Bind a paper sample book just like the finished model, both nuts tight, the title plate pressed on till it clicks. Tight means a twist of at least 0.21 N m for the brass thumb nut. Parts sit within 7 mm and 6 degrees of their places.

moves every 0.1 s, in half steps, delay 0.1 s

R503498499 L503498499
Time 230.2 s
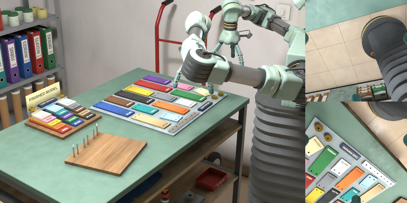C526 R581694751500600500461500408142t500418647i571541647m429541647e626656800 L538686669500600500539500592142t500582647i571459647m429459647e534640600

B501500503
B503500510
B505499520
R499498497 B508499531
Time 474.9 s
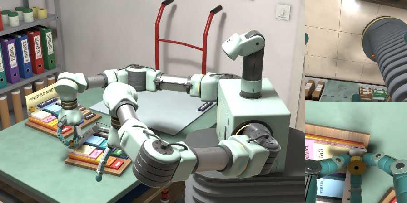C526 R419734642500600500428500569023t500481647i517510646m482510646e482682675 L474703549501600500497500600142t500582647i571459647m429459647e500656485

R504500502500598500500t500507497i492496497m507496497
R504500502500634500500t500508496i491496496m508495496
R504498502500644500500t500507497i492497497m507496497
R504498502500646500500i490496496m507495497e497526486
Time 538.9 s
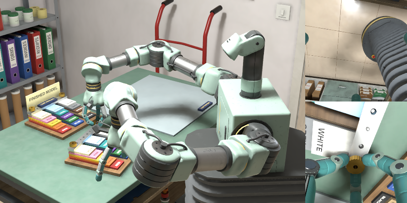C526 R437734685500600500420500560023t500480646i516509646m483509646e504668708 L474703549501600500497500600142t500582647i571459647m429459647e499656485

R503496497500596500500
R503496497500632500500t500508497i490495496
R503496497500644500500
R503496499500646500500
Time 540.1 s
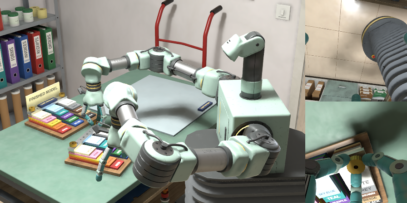C526 R437734685500600500600500508023t500481646i516509646m483510646e504675709 L474703549501600500497500600142t500582647i571459647m429459647e500657485

R502496496500646500500
R501496498502646501500
R503496499502646501500
R503496499502646501500
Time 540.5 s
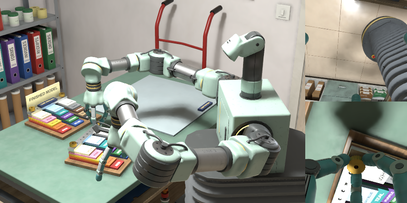C526 R437734685500600500569500428023t500481646i517510646m483510646e503678709 L474703549501600500497500600142t500582647i571459647m429459647e500657485

R503496499500646500500
R501496498500646500500
R501496498500646500500
R501496498500646500500
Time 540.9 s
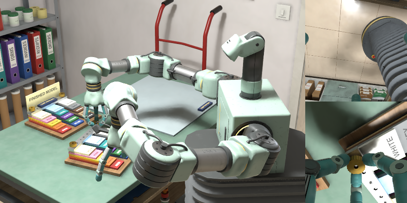C526 R437734685500600500488500401023t500481646i517509646m484510646e503682708 L474703549501600500497500600142t500582647i571459647m429459647e500657485

R503496499500646500500
R503496499500644500500e491530490
R503496499502644501500
R503498499500646500500
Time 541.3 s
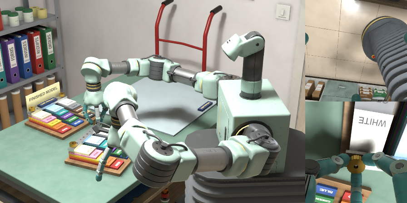C526 R437734685500600500416500445023t500481646i517509646m484510646e503686708 L474703549501600500497500600142t500582647i571459647m429459647e499656485

R503498499502638501500t500506497i491497496m507494496
R503496499500602500500t500502499i497499499m502498499
R503496499500556500500t500499500i501500500m499500500
R503496499500520500500t500498500i502501500m498501500
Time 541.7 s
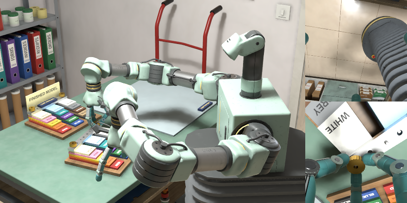C526 R437734685500600500400500509025t500479646i518509647m483510646e502690707 L474703549501600500497500600142t500582647i571459647m429459647e499656485

Rt500497500i503502500m497502500
Rt500496500i503503500m496502500
Ri503503500m496502500
Rt500497500
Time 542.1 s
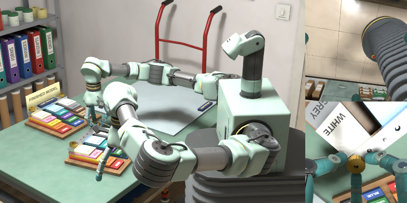C526 R437734685500600500401500511033t500475646i521512647m479512646e502690707 L474703549501600500497500600142t500582647i571459647m429459647e499656485

R503498497500492500500i502501500m498501500
R503496497500452500500
R503494497500404500500
R503494499499368502500
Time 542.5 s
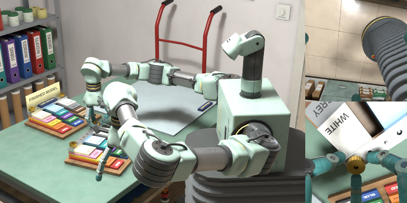C526 R437734685500600500401500487037t500474646i523513647m477513646e502688707 L474703549501600500497500600142t500582647i571459647m429459647e499656485

R503496499500356500500
R503496499500354500500
R501496498500354500500
R503496499500354500500
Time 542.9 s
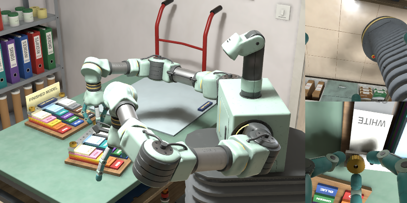C526 R437734684500600500447500415037t500474646i523513647m477513646e503684708 L474703549501600500497500600142t500582647i571459647m429459647e499656485

R503496499500354500500
R503496499500354500500
R503498499500354500500
R503498499500354500500
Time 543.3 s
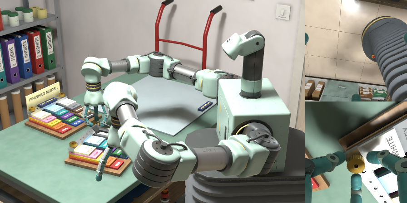C526 R437734685500600500531500405037t500474646i523513647m477513646e503680709 L474703549501600500497500600142t500582647i571459647m429459647e499656485

R503498497500354500500
R503496497500354500500
R503496499500354500500
R503496499500354500500
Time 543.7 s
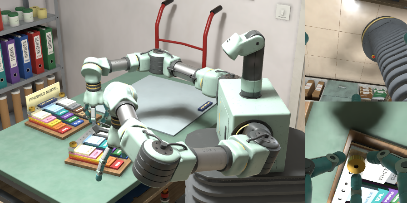C526 R437734685500600500593500464037t500474646i523513647m477513646e503677709 L474703549501600500497500600142t500582647i571459647m429459647e499656485

R501496498500354500500
R501496498500352500500
R503496499500352500500
R503496499500354500500
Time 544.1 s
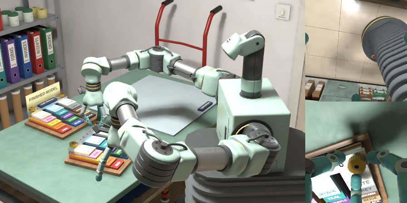C526 R437734685500600500587500550037t500474646i523513647m477513646e503673708 L474703549501600500497500600142t500582647i571459647m429459647e499656485

R503496497500354500500
R503496499500354500500
R503496499500354500500
R503496499500354500500
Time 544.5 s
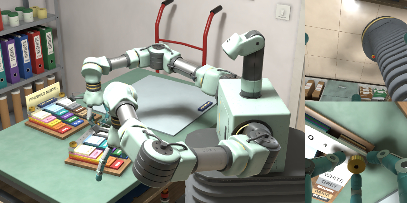C526 R437734685500600500516500599037t500474646i523513647m477513646e504671708 L474703549501600500497500600142t500582647i571459647m429459647e499656485

R503496499500354500500t500503500i496498500m503498500
R503496497500354500500t500511500i490494500m510494500
R503498499500362500500t500511500i490494500m510494500
R503498499500402500500t500502500i497498499m503498499
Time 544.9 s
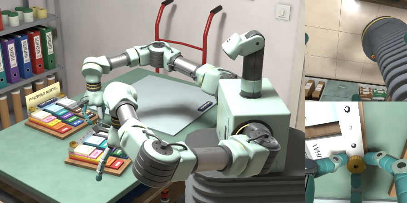C526 R437734684500600500435500576024t500480647i517510648m482510648e504668708 L474703549501600500497500600142t500582647i571459647m429459647e499656485

R503498499t500506496i491494494m510495494
R503498499500486500500t500512493i483490489m518491489
Rt500515492i481489488m520490488
Rm519490489
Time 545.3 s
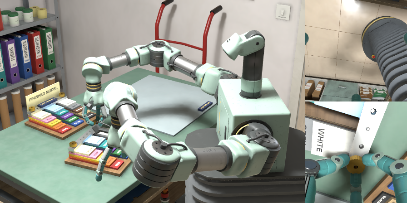C526 R437734685500600500420500560022t500481646i516509646m483509646e504668708 L474703549501600500497500600142t500582647i571459647m429459647e499656485

R503494499500508500500
R503496499500550500500
R503496499500596500500
R503496497500632500500
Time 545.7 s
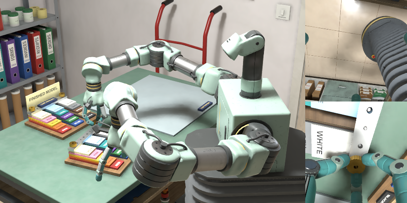C526 R437734685500600500437500577022t500481645i517508646m484510646e504669708 L474703549501600500497500600142t500582647i571459647m429459647e499656485

R502494496500644500500
R502496496500646500500m517488490
R501496498500646500500
R503496499500646500500
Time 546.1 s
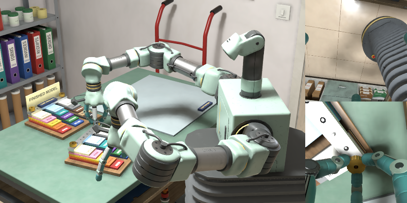C526 R437734685500600500518500598022t500481645i517508646m484510646e504671708 L474703549501600500497500600142t500582647i571459647m429459647e499656485

R503496499500646500500
R503496497500646500500i481492490
R503496497502646501500
R503496497502646501500e492522494
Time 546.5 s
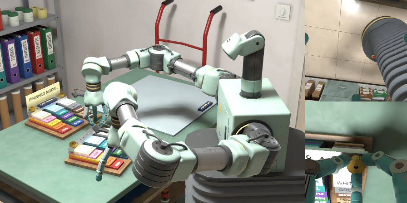C526 R437734685500600500587500549022t500481645i517508646m484510646e504673709 L474703549501600500497500600142t500582647i571459647m429459647e499656485

R501496498500646500500
R501496498500646500500m516487490
R503494499500646500500
R503496497502646501500
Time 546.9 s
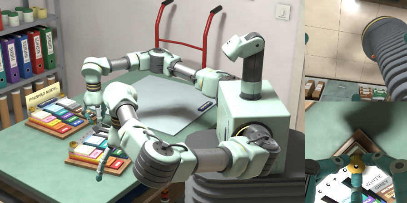C526 R437734685500600500593500464022t500481645i517508646m484510646e503677709 L474703549501600500497500600142t500582647i571459647m429459647e500657485

R503496497500646500500
R501496498500646500500
R501496498500646500500i480493490
R503496497500646500500
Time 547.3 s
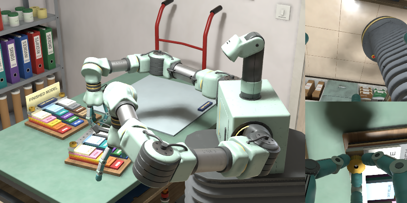C526 R437735685500600500531500405022t500481645i517508646m485510646e503680709 L474703549501600500497500600142t500582647i571459647m429459647e500657485

R503496497500646500500
R503496497500646500500i479493489m515486490
R501496498500646500500
R503496497500646500500
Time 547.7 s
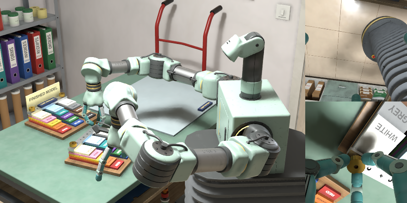C526 R437735685500600500447500415021t500481645i517508646m485510646e503683708 L474703549501600500497500600142t500582647i571459647m429459647e500657485

R503496497500646500500
R503496497500646500500i479495489m514485490e488532486
R501496498500640500500
R503496499500598500500m514483490
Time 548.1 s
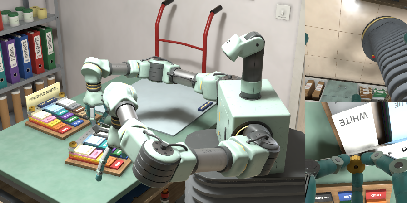C526 R437734685500600500401500486021t500481645i517507646m485511646e503688708 L474703549500600500497500600142t500582647i571459647m429459647e499656485

R503496497502552501500
R503496497i479497490m513483490
hold
hold
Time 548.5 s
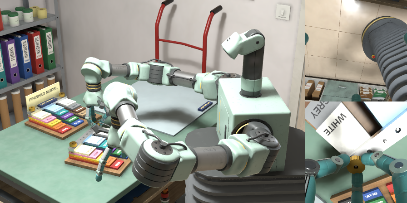C526 R437735685500600500400500508021t500481645i517507646m485511646e502690707 L474703549501600500497500600142t500582647i571459647m429459647e499656485

Rt500510496i483498493m512489493
Rt500504499i494499498m504495498
Rt500499500i501500500m499500500
Rt500498500i502501500m498500500
Rt500497500i502502500m497501500
Rt500497500i503502500m497501500
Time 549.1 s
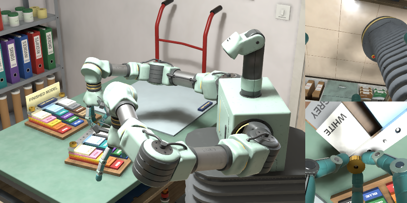C526 R437734684500600500400500508026t500479646i519508646m483513646e502690707 L474703549501600500497500600142t500582647i571459647m429459647e499656485

Ri502502500
Rt500498500i502503500m497501500
Rt500498500i502503500m497500500
hold
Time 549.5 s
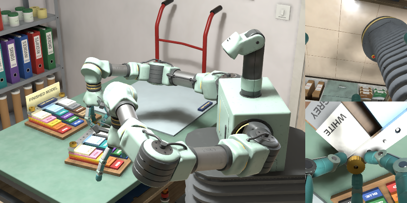C526 R437734684500600500400500509033t500475646i522511646m479514646e502690707 L474703549501600500497500600142t500582647i571459647m429459647e499656485

Ri501502500
Rt500499500m499500500
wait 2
R503496499500452500500
R502494501500404500500
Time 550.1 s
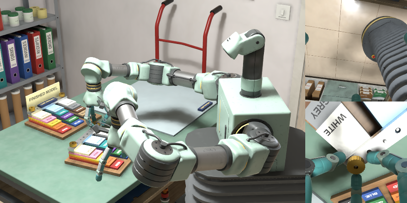C526 R437735684500600500400500504036t500474646i523513646m478514646e502689707 L474703549501600500497500600142t500582647i571459647m429459647e499656485

R502494501500366500500
R503494499500360500500
R503496499500358500500
R503496499500358500500t500503500i497499500m503498500
